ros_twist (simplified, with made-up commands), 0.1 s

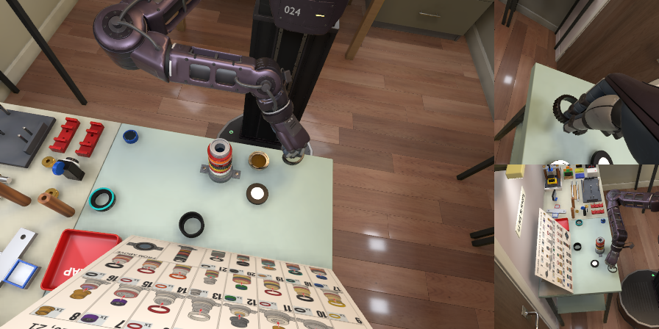R 367 24 66, 0 -1 -100, 50 87 -1, 0, tips 13 33 106, 20 45 106, 6 45 107, -8 33 51, -18 33 46. Base. Camera 712 -69 621, -46 0 -89, -16 98 8

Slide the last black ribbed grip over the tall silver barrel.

twist: {linear: {x: 0.052, y: -0.126, z: 0.182}, angular: {x: -0.19, y: 0.13, z: 0.00}}
gripper: {position: 0.000}
thumb: {thumb_x: 0.000, thumb_y: 0.000, thumb_z: 0.000}
index: {index_x: 0.000, index_y: 0.000, index_z: 0.000}
middle: {middle_x: 0.000, middle_y: 0.000, middle_z: 0.000}
ring: {ring_x: 0.000, ring_y: 0.000, ring_z: 0.000}
little: {little_x: -0.001, little_y: 0.002, little_z: -0.009}
cmd_vel: {linear: {x: 0.000, y: 0.000}, angular: {z: 0.00}}
